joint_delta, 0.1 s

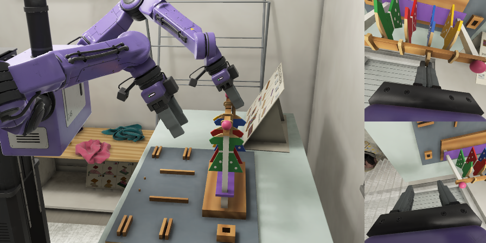R joints 155 63 49 131 68 90 -141, 458 -234 355, 50 -4 -86, 8 100 0, 60. L joints 135 13 46 88 -54 -57 73, 625 61 309, 52 -4 -86, 8 100 0, 5. Torso joints 735. Base. Camera 521 -1157 740, -5 93 -37, 100 5 -1

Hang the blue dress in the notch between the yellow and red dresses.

L495502506493519485487495 B500500500
